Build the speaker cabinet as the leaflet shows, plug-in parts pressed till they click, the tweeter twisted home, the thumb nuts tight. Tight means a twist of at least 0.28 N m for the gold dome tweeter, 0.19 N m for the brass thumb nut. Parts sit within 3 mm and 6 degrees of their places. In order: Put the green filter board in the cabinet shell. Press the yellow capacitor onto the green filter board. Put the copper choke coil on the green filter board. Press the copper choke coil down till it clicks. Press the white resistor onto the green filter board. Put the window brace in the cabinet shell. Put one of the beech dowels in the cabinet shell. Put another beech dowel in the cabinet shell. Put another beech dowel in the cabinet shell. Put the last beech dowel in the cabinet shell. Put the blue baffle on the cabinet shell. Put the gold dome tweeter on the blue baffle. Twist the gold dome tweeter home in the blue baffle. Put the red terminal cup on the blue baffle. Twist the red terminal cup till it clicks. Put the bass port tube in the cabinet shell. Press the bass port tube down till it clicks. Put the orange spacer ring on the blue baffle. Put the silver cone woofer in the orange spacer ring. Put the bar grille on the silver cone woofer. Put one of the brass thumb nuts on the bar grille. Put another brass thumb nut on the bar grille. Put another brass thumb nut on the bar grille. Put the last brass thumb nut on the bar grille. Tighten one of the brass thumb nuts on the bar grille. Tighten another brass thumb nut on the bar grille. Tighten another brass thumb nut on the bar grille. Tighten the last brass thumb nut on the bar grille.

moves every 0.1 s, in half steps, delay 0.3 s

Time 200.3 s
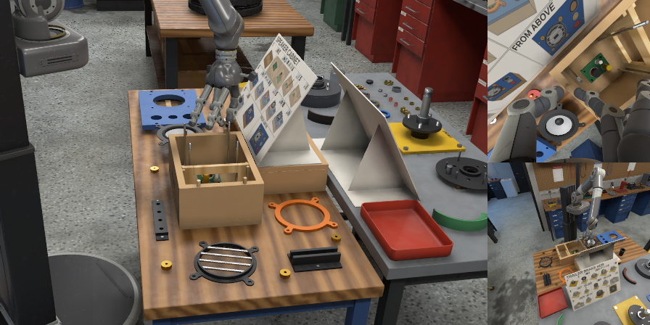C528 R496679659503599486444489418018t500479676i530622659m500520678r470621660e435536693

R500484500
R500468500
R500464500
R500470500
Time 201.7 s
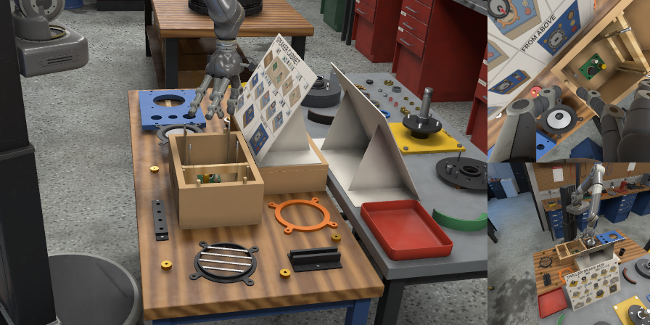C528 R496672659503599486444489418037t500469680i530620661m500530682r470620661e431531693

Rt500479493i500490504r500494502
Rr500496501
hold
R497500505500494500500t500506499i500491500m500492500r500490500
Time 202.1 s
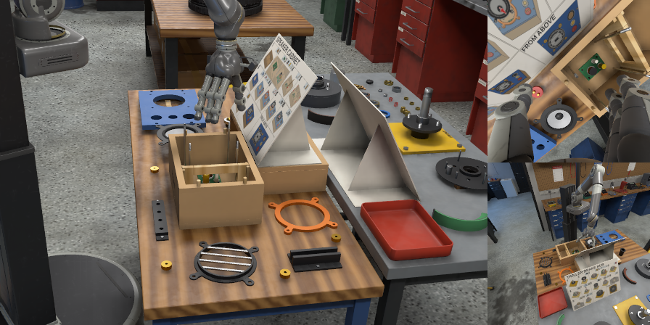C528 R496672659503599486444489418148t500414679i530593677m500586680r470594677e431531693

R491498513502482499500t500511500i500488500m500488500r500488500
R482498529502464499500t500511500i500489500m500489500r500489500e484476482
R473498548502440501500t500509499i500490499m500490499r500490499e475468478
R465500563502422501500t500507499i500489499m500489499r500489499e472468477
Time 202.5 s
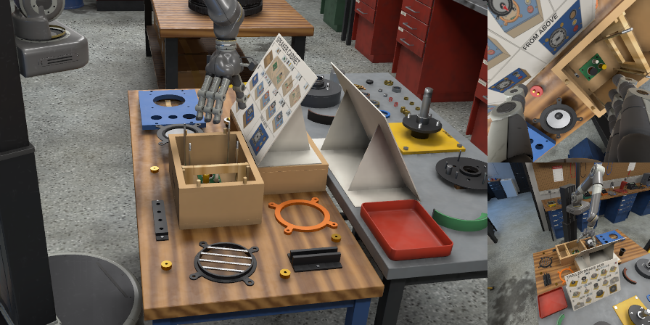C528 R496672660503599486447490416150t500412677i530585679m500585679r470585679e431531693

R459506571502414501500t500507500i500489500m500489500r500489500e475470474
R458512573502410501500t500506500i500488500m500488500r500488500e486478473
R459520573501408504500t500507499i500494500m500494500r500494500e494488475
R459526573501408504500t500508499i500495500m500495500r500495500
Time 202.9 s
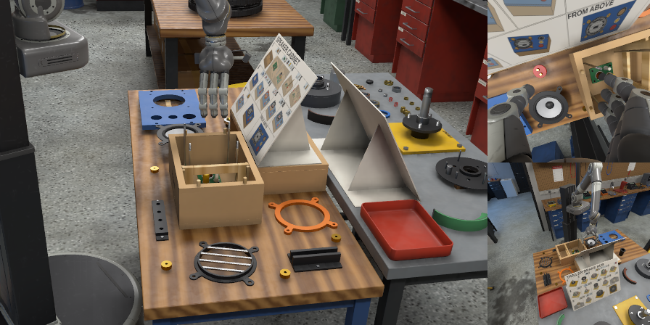C528 R489672671508599490494491401124t500423676i530571678m500571678r470571678e426525688

R458530573501408504500t500509499i500495500m500496500r500495500
R458530573501408504500t500507500i500499500m500499500r500499500
R458532575501408504500t500508501i500493500m500493500r500493500
R462532574501410504500t500501500i500498500m500498500r500498500
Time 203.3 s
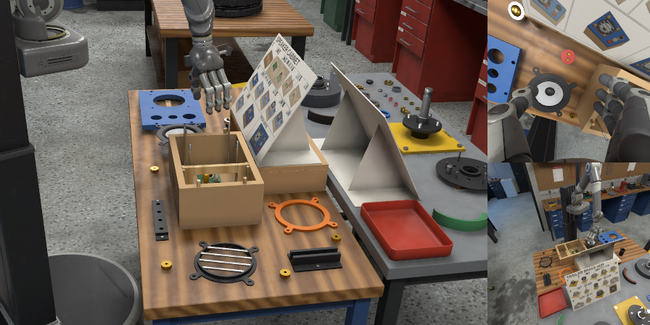C528 R481676686510599497554492416109t500430676i530563678m500563678r470563678e424522683

R460532575499408504500t500503500
R460532575499408504500t500515500i500493500m500493500r500493500
R458532575499408502500t500502500i500501500m500501500r500501500
R458532573496408501500
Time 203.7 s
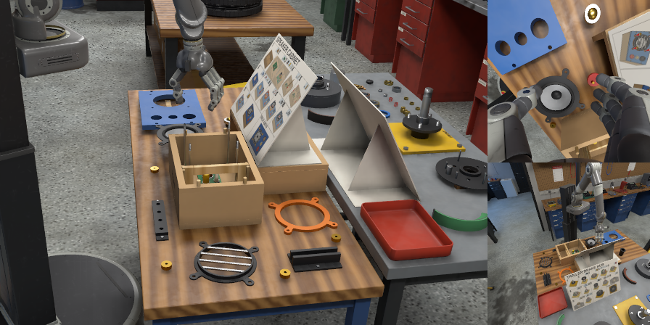C528 R471684705507600504598494481097t500437676i530558678m500558678r470558678e428525683

R458530575496410501500
R459530577498408501500
R460532575498408501500
R459532573498410499500
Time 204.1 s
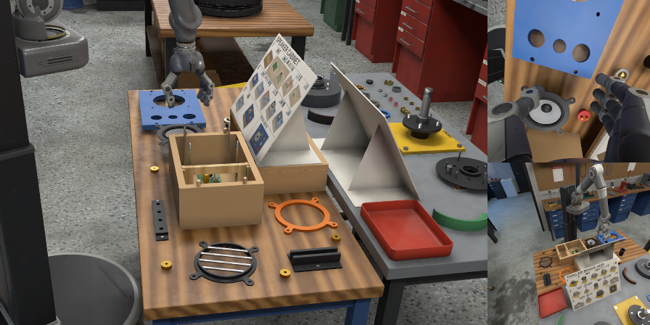C528 R463690719502600504590496543091t500442676i530557678m500557678r470557678e432531689

R459530573498410499500
R462526568498420499500
R471522555498434499500e504530534
R478516538499452498500e503522522
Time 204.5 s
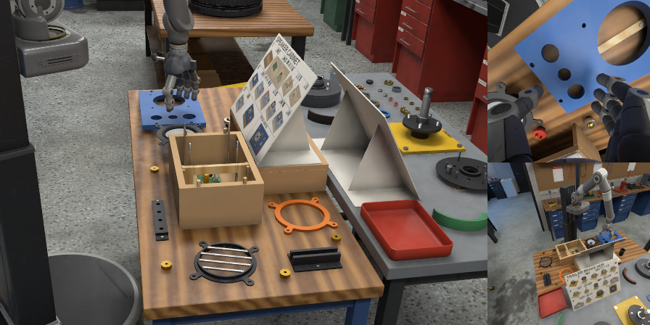C528 R452698738499600502531498595096t500440676i530558678m500559678r470558678e434538698

R488510522501472498500
R493504512502486499500
R497502505500494500500
R499502502500496500500
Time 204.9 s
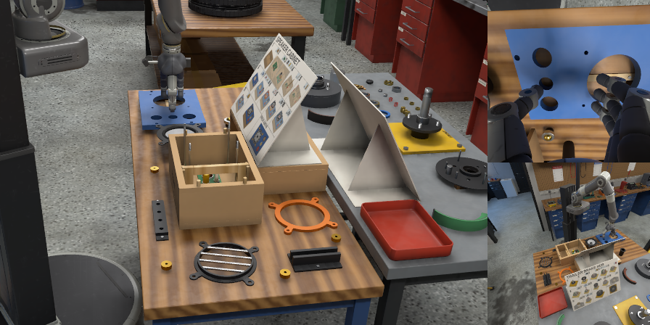C528 R446703749500600500486500599096t500440676i530558678m500559678r470558678e435545706

hold
hold
hold
hold
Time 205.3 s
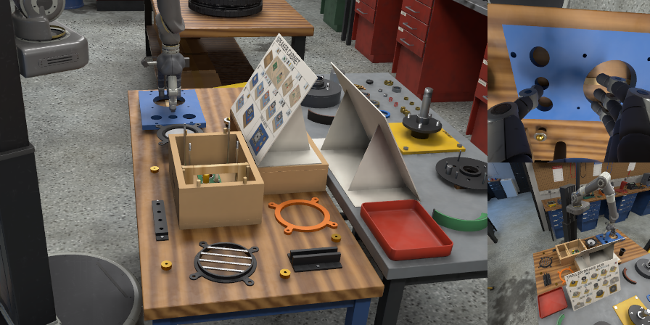C528 R445704750500600500480500598096t500440676i530558678m500559678r470558678e435546707

hold
R499512498
R501526498
R502538499
R500540500
R498530501
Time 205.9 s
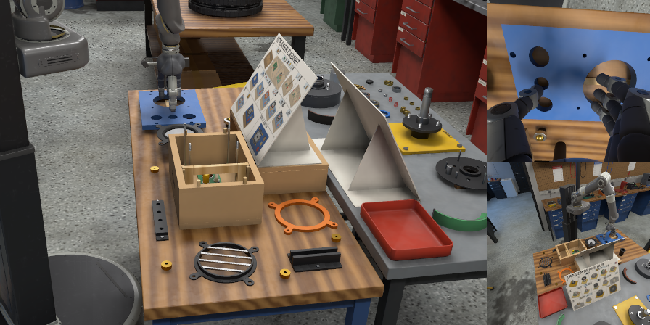C528 R445704750500600500480500598096t500440676i530558678m500559678r470558678e435546708

R500516500
hold
R500502500
hold
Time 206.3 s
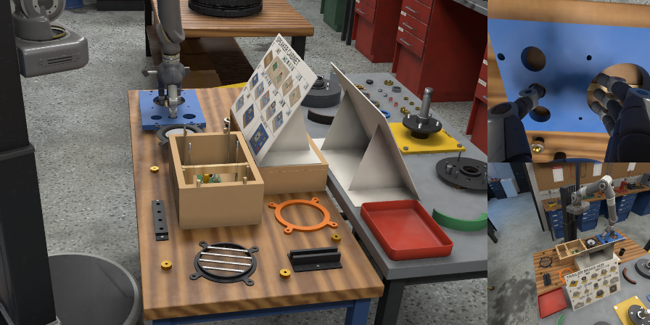C528 R446712750500600500480500598096t500440676i530558678m500559678r470558678e437552711

hold
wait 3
Rt500504500i500495500m500495500r500495500
hold
Ri500495500m500495500r500495500
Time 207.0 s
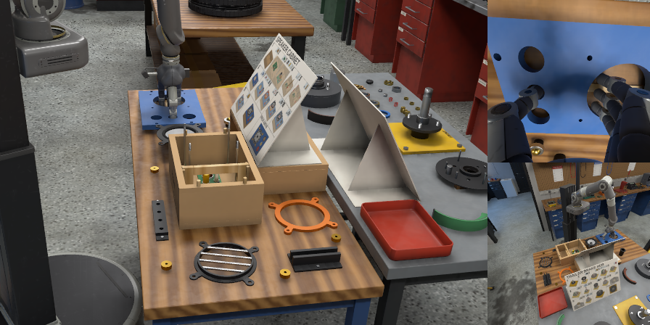C528 R446713750500600500480500598096t500440676i530558678m500559678r470558678e437553712

Rt500503500i500495500m500495500r500495500
Ri500495500m500495500r500495500
Rt500502500i500495500m500495500r500499500
Rt500499500i500501500m500495500r500501500
Ri500501500m500495500
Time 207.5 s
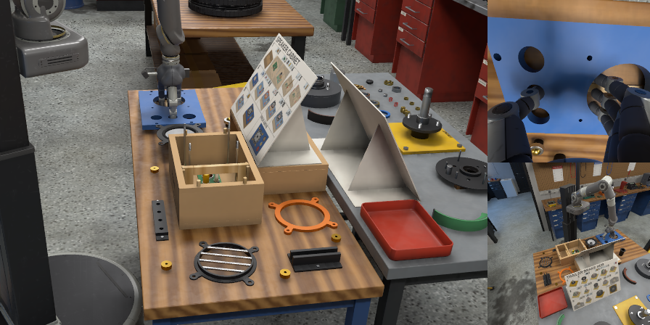C528 R446713750500600500480500598086t500443676i530553678m500553678r470553678e437553712

Rm500495500
Rm500495500
Rm500495500
Rm500495500
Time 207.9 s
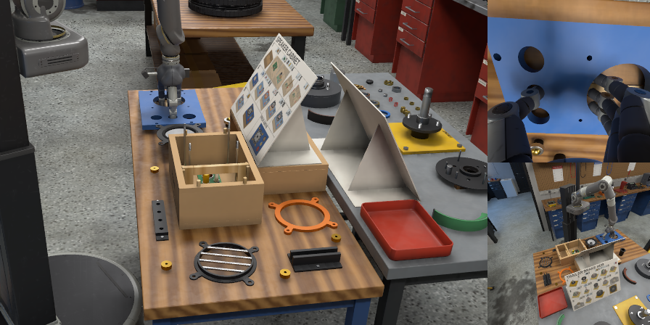C528 R446713750500600500480500598081t500443676i530553678m500547678r470554678e437553712

Rm500499500
Rt500515499i500492500m500493499r500492500
Rt500530496i500484499m500486498r500484499
Rt500541491i500478498m500479496r500478498
R500496500i500479497
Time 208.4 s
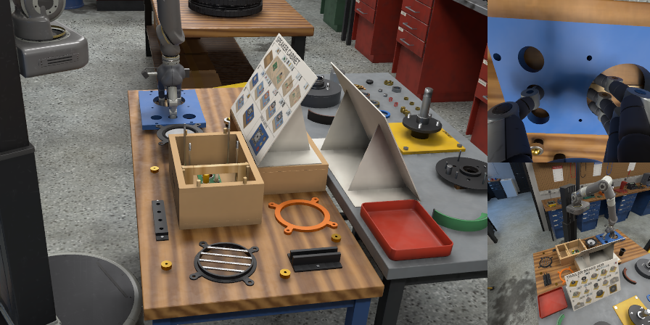C528 R446713750500600500480500598077t500443676i530553678m500543678r470554678e437553712

R500488500t500541490i500476497m500476495r500476497
R500482500
R500480500
R500482500
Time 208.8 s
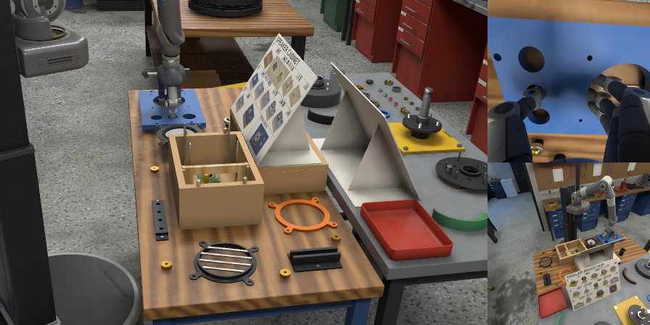C528 R446713750500600500480500598071t500447676i530551678m500542678r470552678e437553712

R500484500
R500488500
hold
hold
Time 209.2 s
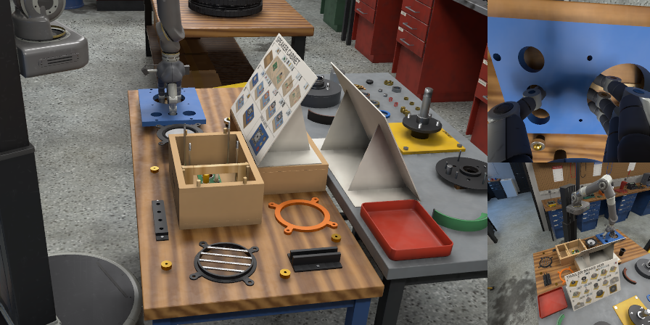C528 R446710750500600500480500598071t500447676i530551678m500542678r470551678e436551711

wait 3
R503484491
R508472477
R515454452
R521440431502500501500
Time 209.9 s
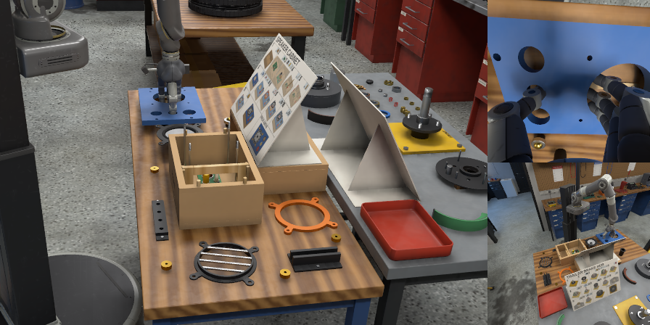C528 R446709750500600499480501598071t500447676i530551678m500542678r470551678e436550710

R526434415
R529436403
R532440398
R532444398
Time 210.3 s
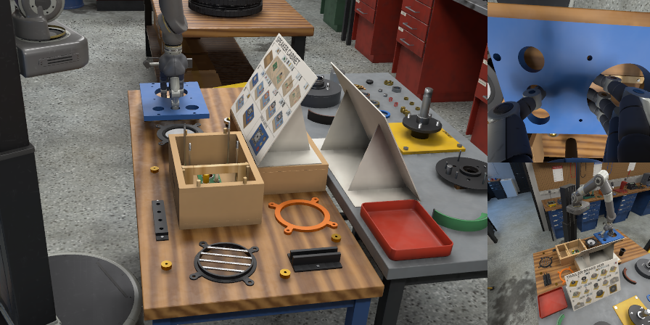C528 R450699738500600500480500598071t500447676i530551678m500542678r470551678e436542701

R533446396
R533446396
R533446396
R533448394
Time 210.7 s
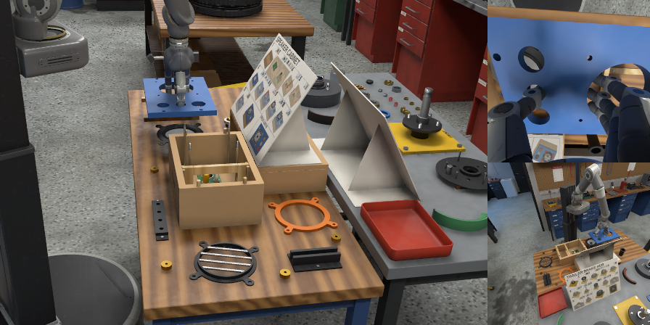C528 R457687716500600500480500598071t500447676i530551678m500542678r470551678e434530679

R533450396
R533456394
R534466391e472490423
R535476389e480500427
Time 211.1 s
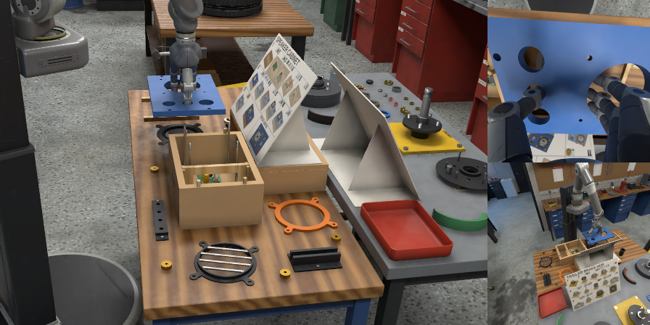C528 R464675692500600500480500598071t500447676i530551678m500542678r470551678e428522659

R537486386502502499500e482506432
R537492388e487512437
R537496386e492518438
R537496386e492520440
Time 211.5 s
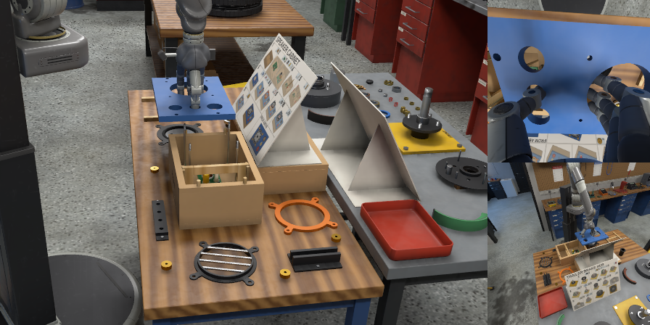C528 R472669668500600501480499598071t500447676i530551678m500542678r470551678e422519642

R537496386e493522442
R535496387502500499500e494524445
R535496387e494528447
R535496393e497530449
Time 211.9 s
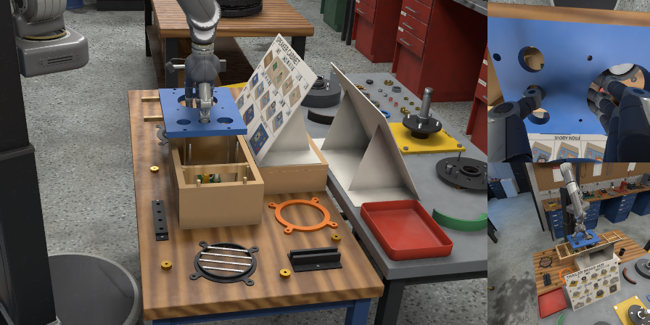C528 R480669643500600501481499598071t500447676i530551678m500542678r470551678e419523628

R529498410e500528458
R522500428500500500500e501526468
R513500454e502518479
R507498475e501508489
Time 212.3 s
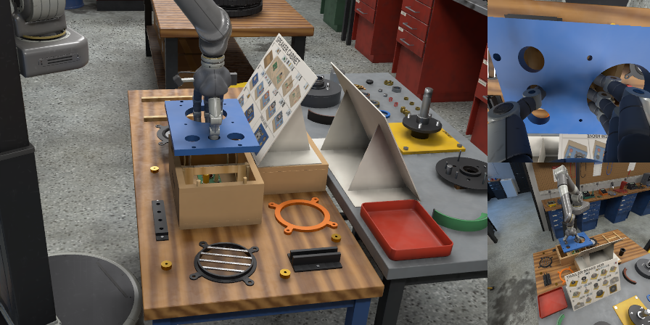C528 R487669621499600502481498598071t500447676i530551678m500542678r470551678e419529616

R503496489e499502496
Re499502496
R500494500
hold
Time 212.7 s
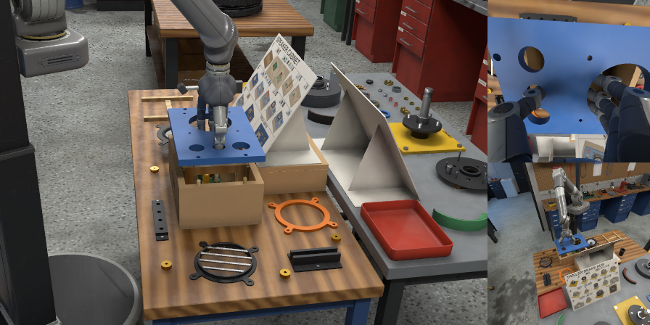C528 R491670609499600502481498598071t500447676i530551678m500542678r470551678e419533611

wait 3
R500496500
hold
R500504500
R498514501
R498516501
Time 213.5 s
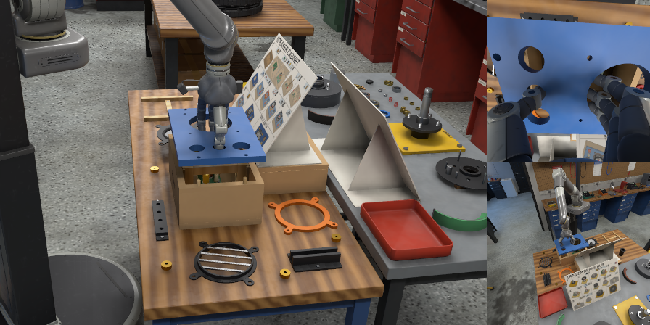C528 R491670609499600501481499598071t500447676i530551678m500542678r470551678e419533611

R500510500
R500504500
R499500502
R499498502
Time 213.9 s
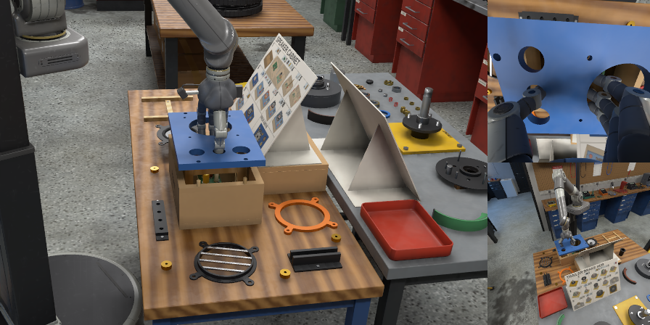C528 R491674609499600501481499598071t500447676i530551678m500542678r470551678e420535610

hold
hold
hold
hold
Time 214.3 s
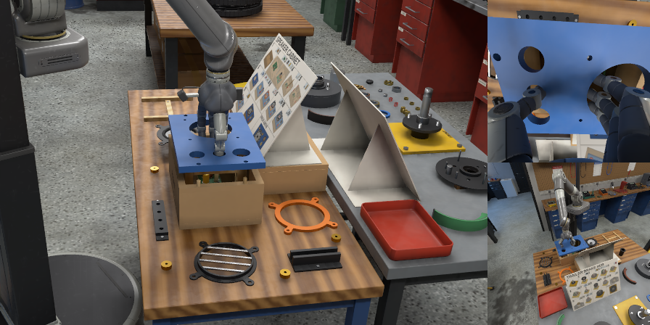C528 R491675609499600501481499598071t500447676i530551678m500542678r470551678e421536610

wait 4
R498508501
R498524501
R498536501
R500538500
R499530502
R498516501
